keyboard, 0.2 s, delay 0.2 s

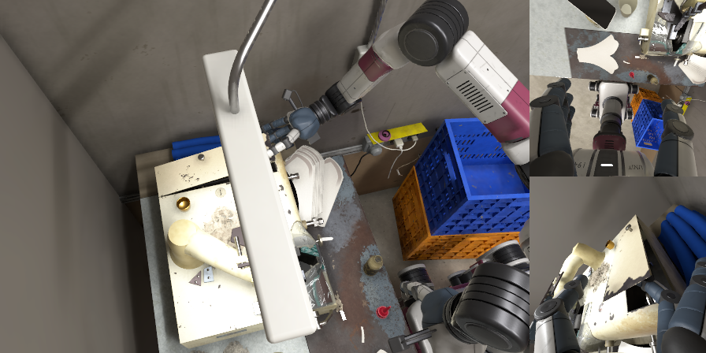R 1 932 556, -84 26 -48, -17 71 68, 59, tips 0 -54 145, 23 103 129, 0 22 144, -23 107 125. L 251 708 86, 0 100 0, -24 0 97, 126, tips 0 76 145, 23 -74 147, 0 -74 147, -23 -74 147. Camera 1106, 0 89 45, 100 0 0

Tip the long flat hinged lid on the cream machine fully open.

R> z19 middle 0 11 1 ring 0 -2 1
